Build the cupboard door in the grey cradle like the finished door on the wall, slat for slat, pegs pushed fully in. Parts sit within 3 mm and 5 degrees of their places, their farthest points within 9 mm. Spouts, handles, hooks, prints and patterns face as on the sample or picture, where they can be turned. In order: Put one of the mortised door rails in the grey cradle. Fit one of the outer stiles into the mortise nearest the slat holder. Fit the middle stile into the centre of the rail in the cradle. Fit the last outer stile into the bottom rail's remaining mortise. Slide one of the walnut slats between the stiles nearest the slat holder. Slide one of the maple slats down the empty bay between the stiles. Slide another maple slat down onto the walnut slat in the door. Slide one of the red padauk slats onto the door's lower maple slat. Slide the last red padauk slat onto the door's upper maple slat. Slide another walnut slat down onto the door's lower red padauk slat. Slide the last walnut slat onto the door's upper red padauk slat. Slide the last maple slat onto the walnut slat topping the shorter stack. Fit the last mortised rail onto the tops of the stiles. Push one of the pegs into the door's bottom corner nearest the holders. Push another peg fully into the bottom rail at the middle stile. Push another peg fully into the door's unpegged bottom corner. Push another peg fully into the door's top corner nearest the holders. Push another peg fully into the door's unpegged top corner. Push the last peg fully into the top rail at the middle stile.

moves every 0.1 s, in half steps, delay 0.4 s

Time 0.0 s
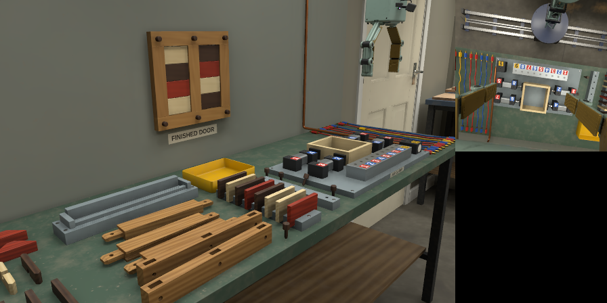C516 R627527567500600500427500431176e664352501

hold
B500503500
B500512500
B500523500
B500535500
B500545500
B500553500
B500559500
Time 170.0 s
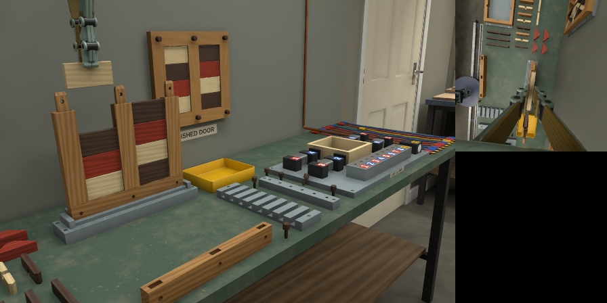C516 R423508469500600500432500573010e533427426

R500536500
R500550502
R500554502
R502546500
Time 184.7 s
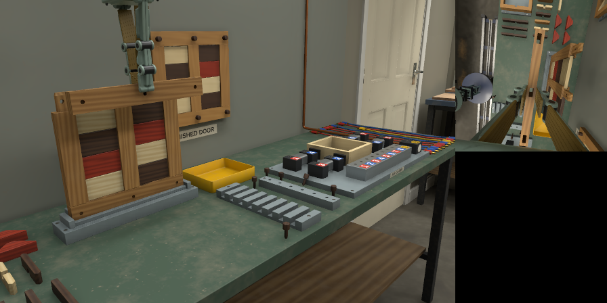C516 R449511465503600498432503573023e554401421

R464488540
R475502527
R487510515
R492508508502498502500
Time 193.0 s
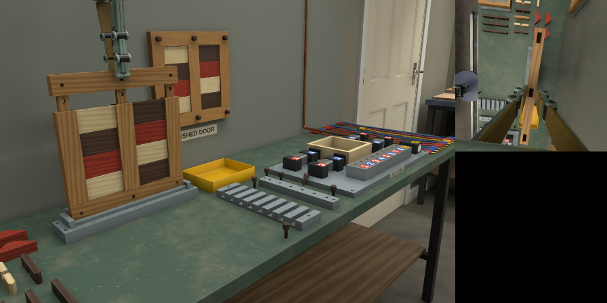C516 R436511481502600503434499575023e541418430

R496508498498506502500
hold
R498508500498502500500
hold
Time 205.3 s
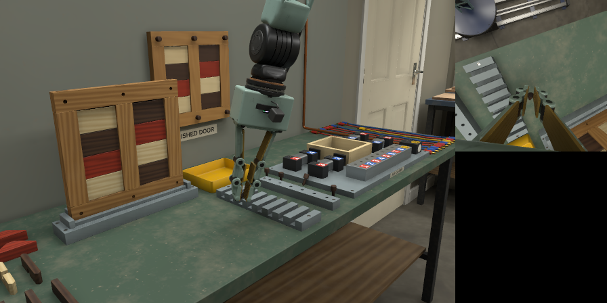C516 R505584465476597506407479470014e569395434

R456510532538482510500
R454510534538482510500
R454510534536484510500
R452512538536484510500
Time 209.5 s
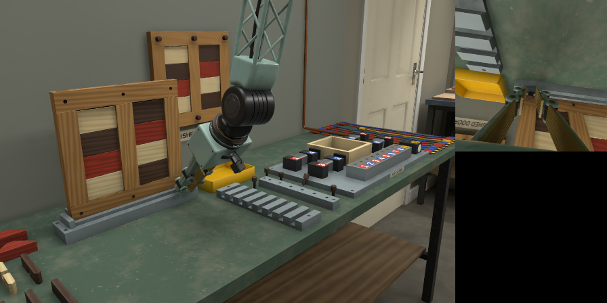C516 R471591493452571551427500432025e543418434

R517502483
R517502483
R509502488
hold
R500500500
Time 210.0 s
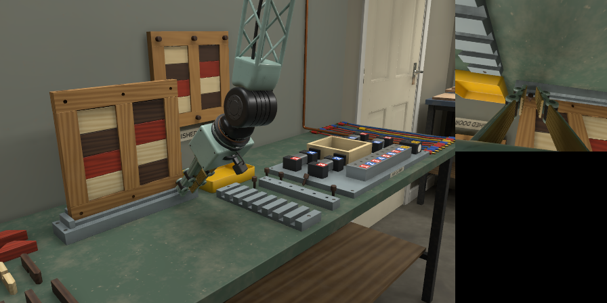C516 R473591491452571551427500432025e543418433

hold
hold
R500500500500500500483
hold
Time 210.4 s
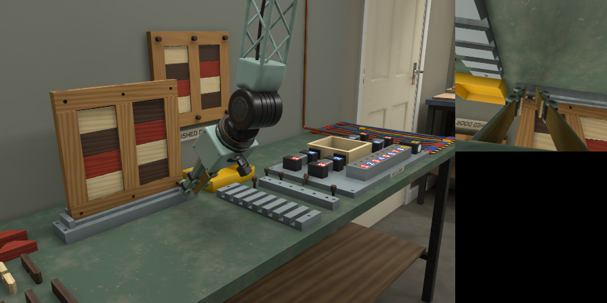C516 R474591490452571551427500432025e543418433

hold
hold
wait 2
R498500504
R492500510
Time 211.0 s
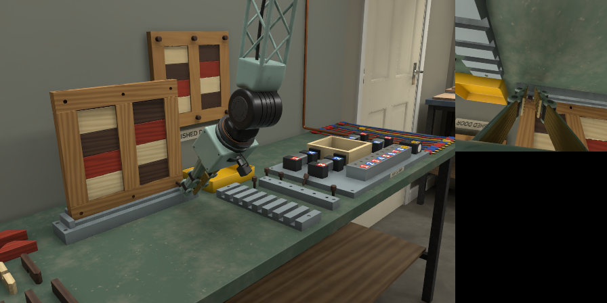C516 R475592490452571551427500432007e543418433

R485500515
R483500517
R481498519502502502500
R477498523
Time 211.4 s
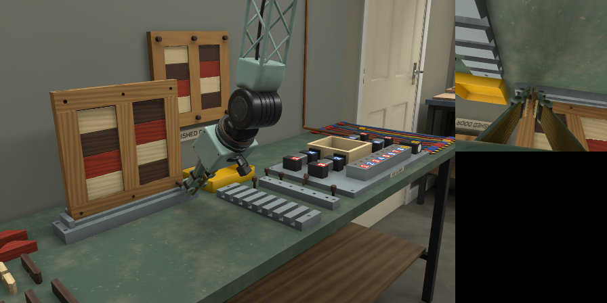C516 R474591491452571551427500432007e543418433

R477500525
R477498525
R479500525
R479498523
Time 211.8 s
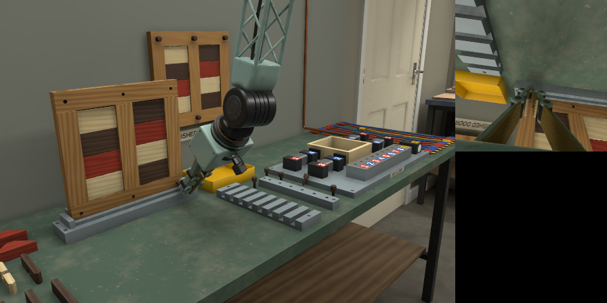C516 R471591493453571552426500432007e543419434

R479500525
hold
hold
R492496508502500504523
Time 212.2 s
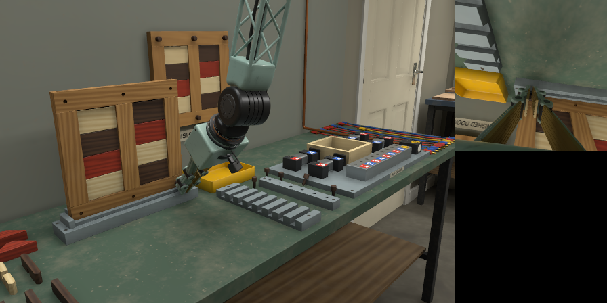C516 R470591495453572551427501432007e543419435

R510492493
R539486476496500500500
R564484463488498493500
R567482481479496485500
R558484507471494480500
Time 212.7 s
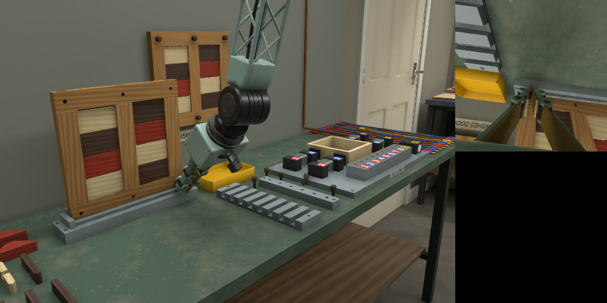C516 R470591495452572551427500432007e544418435

R549486529465490476500
R546484532465488474500
R544484534467488472500
R544482534471488473500
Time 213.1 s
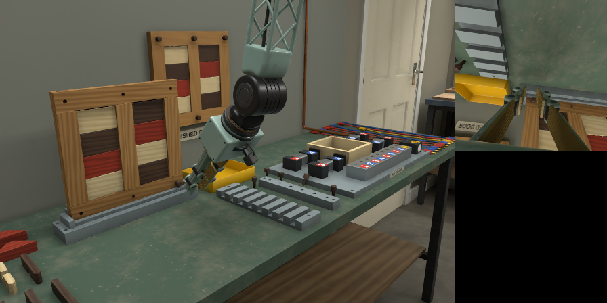C516 R481588490456579543428498431030e554408436

R542484534473488473500
R540486534475486471500
R540486534475486471500
R540486534478486469500
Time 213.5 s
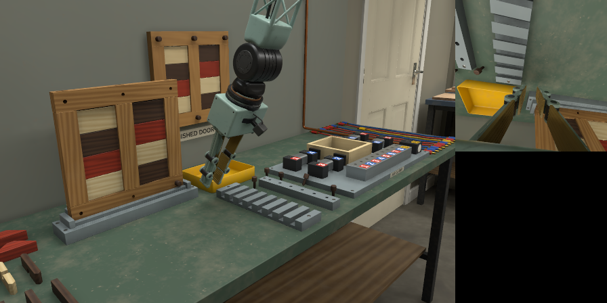C516 R492584497471594519433494426030e566404446

R538488532480486469500
R537490530482486467500
R539488530482486467500
R537488530484486465500
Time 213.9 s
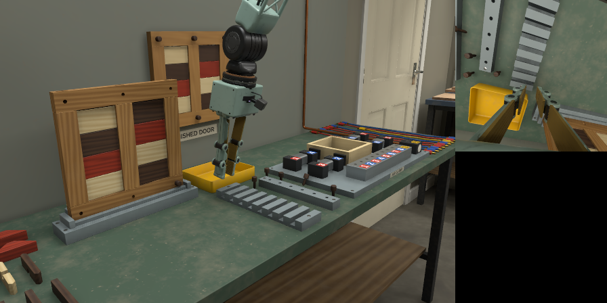C516 R500581504487599502439493421030e568408455

R535490530484488463500
R535492528484490463500
R535496528486490463500
R533502526486492463500
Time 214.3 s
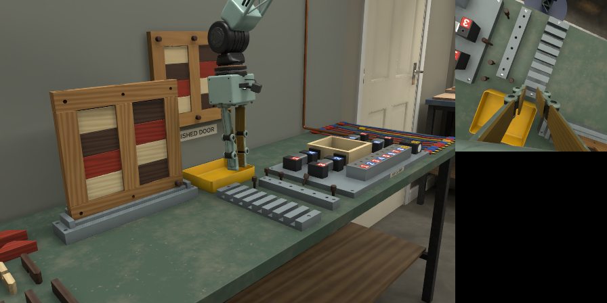C516 R508578510510599487446495416030e564417463

R529516523488492465500
R525530519489494471500
R515532511495496480500
R508532504499498490500
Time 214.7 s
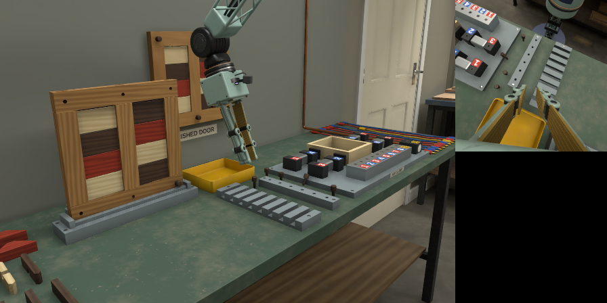C516 R515576516534591478452497412030e556433471

R502524500
R500514500500500498500
R500506500
hold
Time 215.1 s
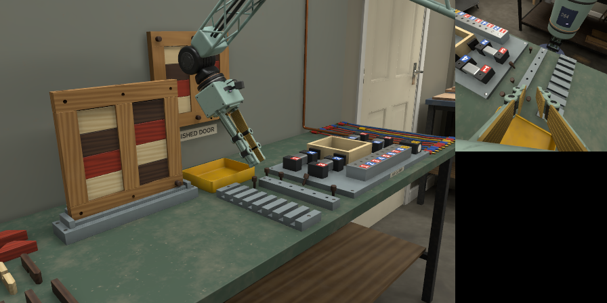C516 R519582520550582474454499411030e550447476

hold
hold
R498514500500498500500
R498528502
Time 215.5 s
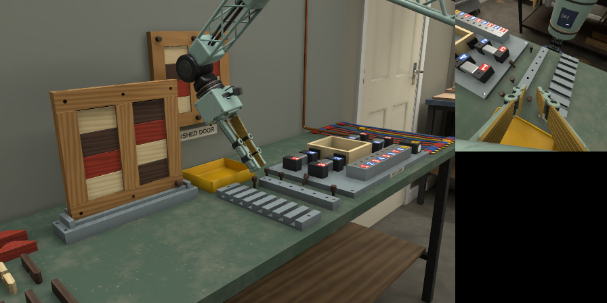C516 R519584520551582474454500411030e549449476

R498534502
R500526502
R500518500
R500514500
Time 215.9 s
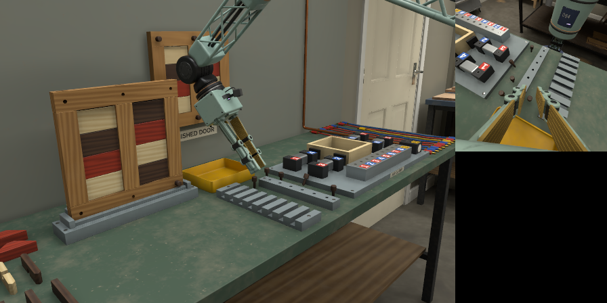C516 R519588520551582474455500411030e548451477

hold
R500502500
hold
hold
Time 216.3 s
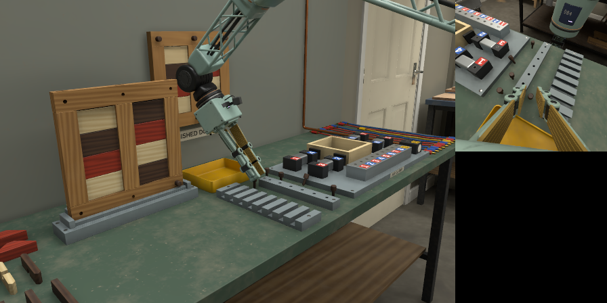C516 R519592520551582474455500411030e547454478

R500500500500500500478
hold
hold
hold
hold
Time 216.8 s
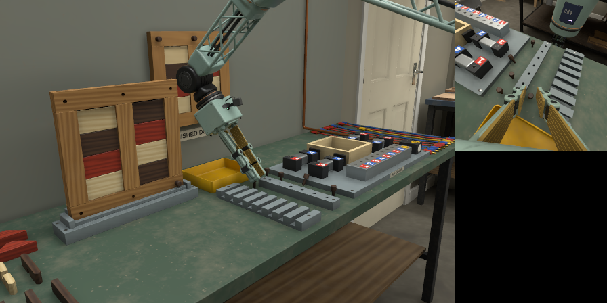C516 R519592520551582474455500411030e547454478

hold
R500496500
R500478500
R498460498502500502500
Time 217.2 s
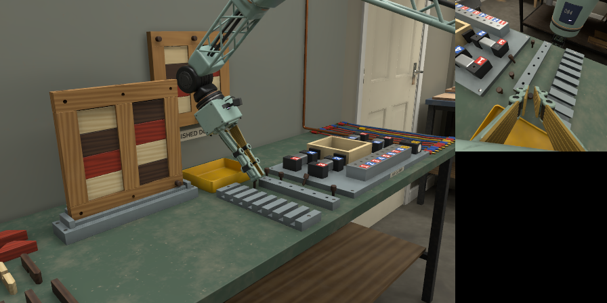C516 R519592520551582474455500411014e547454478

R487448485505502512500
R471448473507504522500
R462464464508506530500
R454486460510508535500
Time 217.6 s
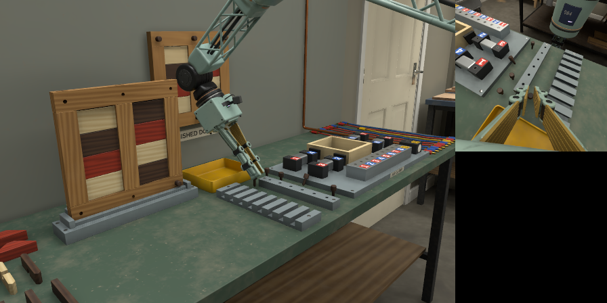C516 R519587520550583475455500411014e548451477

R452498456512510537500
R452502456514512537500
R452504456514514539500
R450508455514514539500
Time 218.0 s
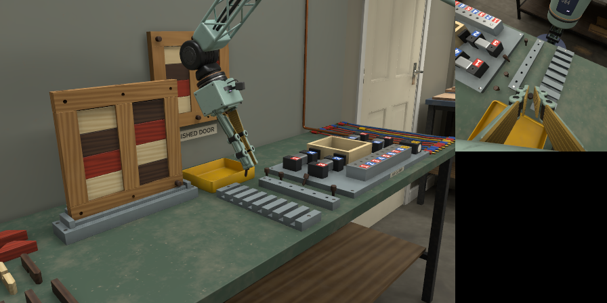C516 R511581513534592479452498412014e554433469

R450508453514514537500
R448510451516514535500
R449510449516516533500
R447508449518516533500
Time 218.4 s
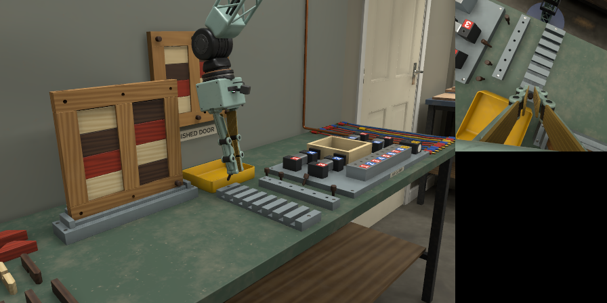C516 R501582503508599488446494416014e560417459

R445510449520514531500
R445510447522514531500
R445510447525514529500
R445510447527512527500
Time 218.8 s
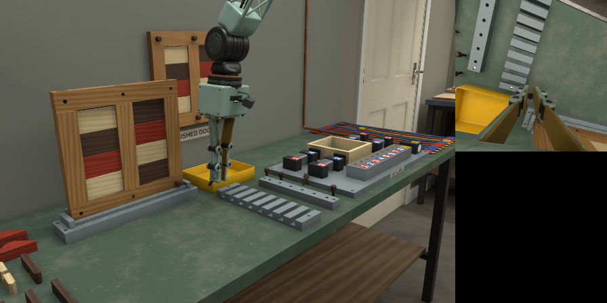C516 R490584493485599501438491422014e562408449

R443510445527512525500
R441510445529510525500
R443510447531508524500
R441512449531508524500
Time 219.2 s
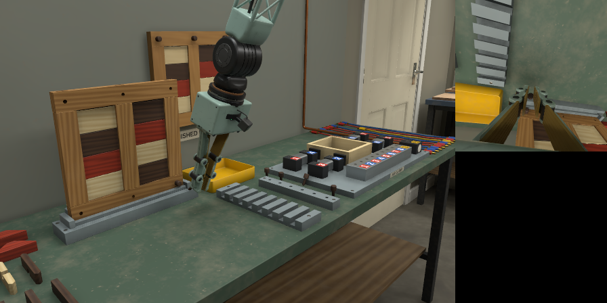C516 R478586482465592520433491426014e557406436

R440516451533506522500
R440516457533506522500
R443516469531504520500
R449514479527504517500
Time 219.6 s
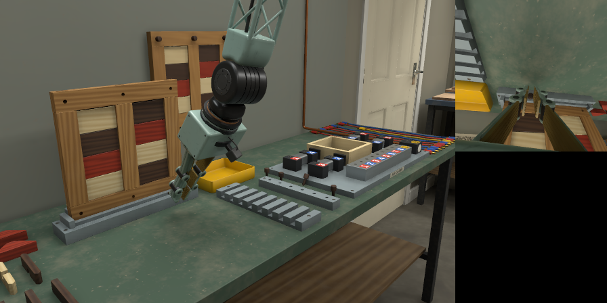C516 R464588470452577543429495430014e545411422

R460512492517502513500
R470512502510500507500
R482508509
R490506507
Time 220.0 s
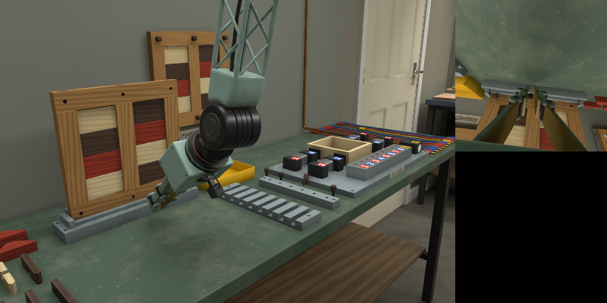C516 R455591464446562557427499431014e529424409

R496502504
hold
hold
hold
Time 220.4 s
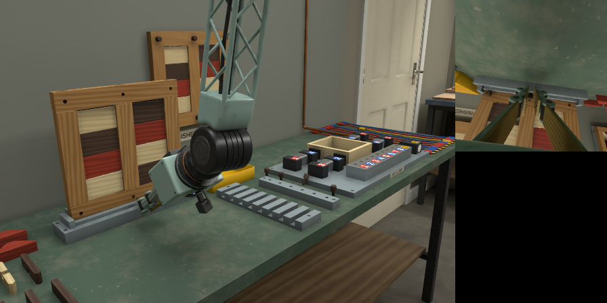C516 R450592465444558560427500432014e526429408

hold
R494500506502500500500
R485498511
R481500517500502502500
R483498517
R488500509
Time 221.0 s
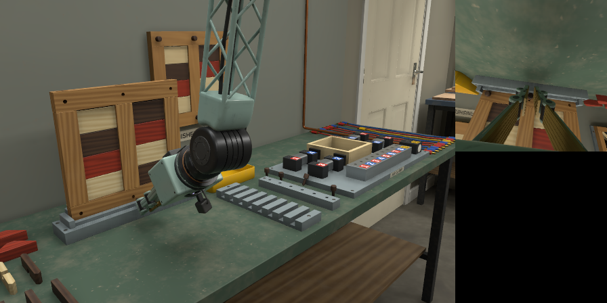C516 R449592466444557560427501431014e525430409

R492500504
R494498504
R498496506
R500498508
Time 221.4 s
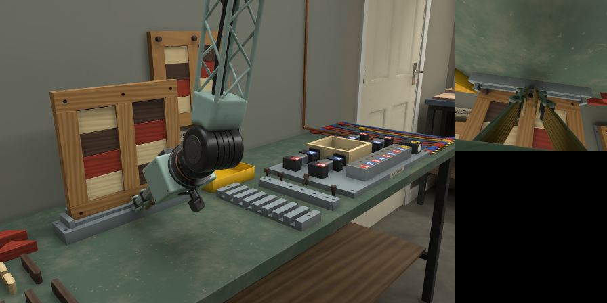C516 R446592469444557560426500432014e525431410

R500502508
R498504506
R494506506
R492502506
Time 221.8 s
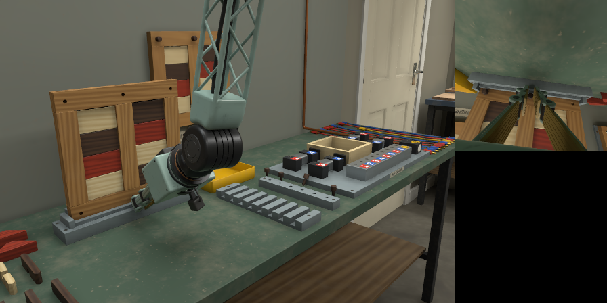C516 R446592469444557560427500432014e525430411

R492498508
R496498504
R498498502
R500500500
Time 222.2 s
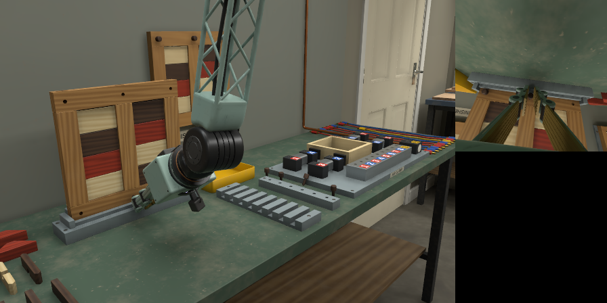C516 R446593469444557560427500432014e525431410

hold
hold
R500498500500500500511
hold
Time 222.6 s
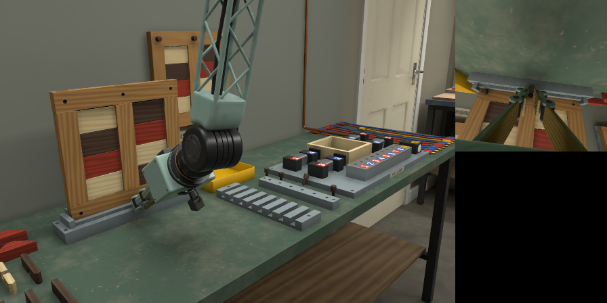C516 R446593469444557560427500432014e525431411

hold
hold
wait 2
R504502496
R513502489
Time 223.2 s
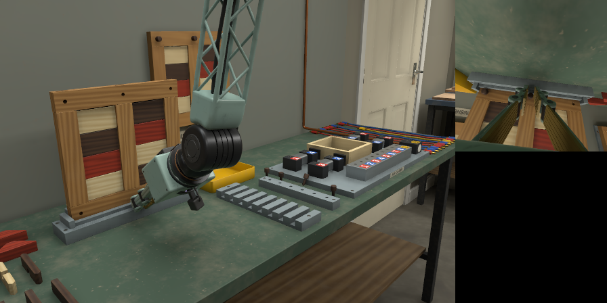C516 R446592469444557560427500432025e525431411

R517502483
R515502483
R511502489
hold
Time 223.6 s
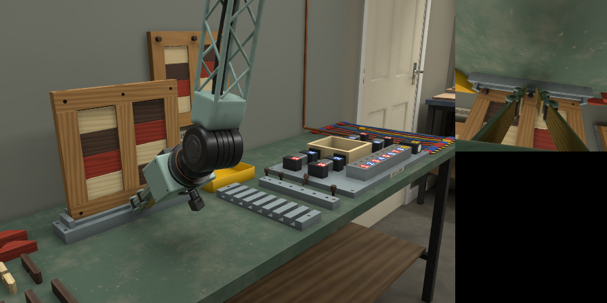C516 R447592468444557560427500432025e525431410

hold
hold
R500500500500500500483
hold
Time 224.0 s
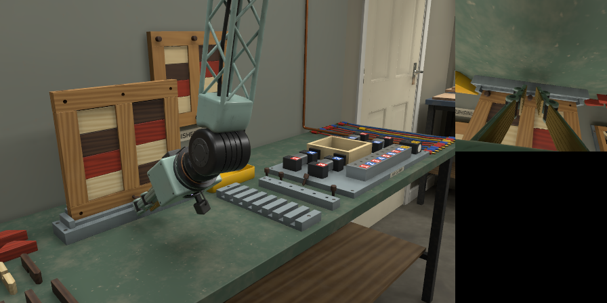C516 R449593466444557560427500432025e525430409

hold
hold
hold
hold
R500500500500500498500
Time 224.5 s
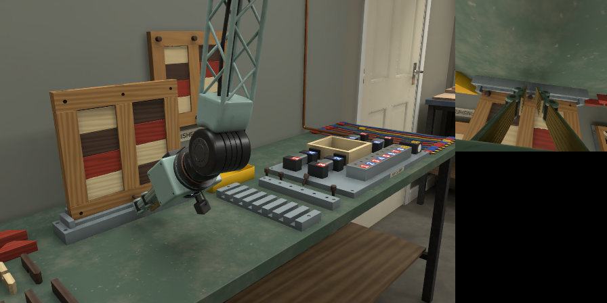C516 R449593466444557560427500432016e525430409

R498498500496500494500
R498496502491500490500
R498494502485500485500
R498494502483498485500
R492496508487498489500
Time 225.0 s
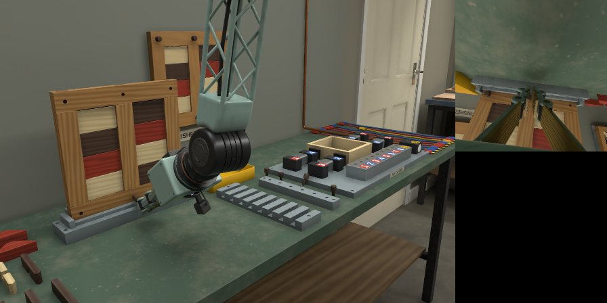C516 R449593466445558560427501432007e526429408

R485498517
R481500519
R477496523
R475498527
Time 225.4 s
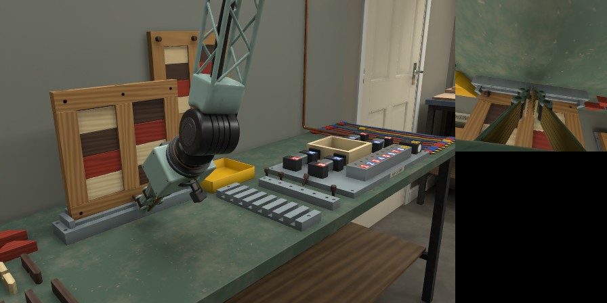C516 R449592466450568554427501432007e531423411

R473500527
R475500527
R477500523
R475500523
